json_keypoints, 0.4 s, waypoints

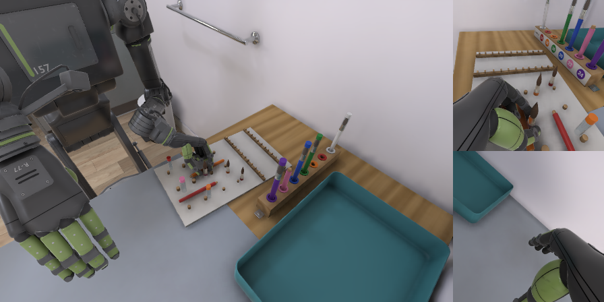R 524 -131 245, 0 0 -100, 100 0 0, 96, tips 15 -12 123, 21 106 124, 4 106 125, -13 107 122, -28 104 102. L 420 168 27, 66 -12 -74, -16 -99 1, 9, tips 16 -30 124, 16 -65 125, 6 -44 74, -10 -40 66, -21 -39 60. Base. Camera 769 -98 570, -48 49 -73, 70 71 2
{"right": {"points": [524.4, -131.5, 364.5, 466.2, -131.5, 244.6, 582.2, -131.5, 244.4], "thumb": [14.9, -12.0, 123.1], "index": [21.1, 105.6, 124.2], "middle": [3.9, 106.3, 125.3], "ring": [-12.5, 106.7, 121.6], "little": [-28.2, 104.4, 102.2]}, "left": {"points": [340.2, 182.3, 116.2, 417.2, 153.6, 27.6, 422.0, 182.6, 27.2], "thumb": [15.5, -29.6, 123.9], "index": [15.7, -64.5, 125.0], "middle": [6.2, -43.5, 74.0], "ring": [-10.0, -40.5, 65.7], "little": [-21.3, -39.5, 59.5]}, "base": [0.0, 0.0, 0.000]}

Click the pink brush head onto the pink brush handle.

{"right": {"points": [524.3, -131.5, 364.5, 466.0, -131.6, 244.7, 582.0, -131.6, 244.4]}, "left": {"points": [339.6, 181.8, 116.5, 417.3, 156.9, 27.8, 421.0, 179.3, 27.6], "thumb": [15.2, -34.6, 124.2], "index": [15.5, -59.6, 125.3], "middle": [6.6, -43.1, 73.7], "ring": [-10.0, -40.5, 65.5], "little": [-21.3, -38.5, 59.5]}, "base": [-0.1, 0.1, 0.000]}
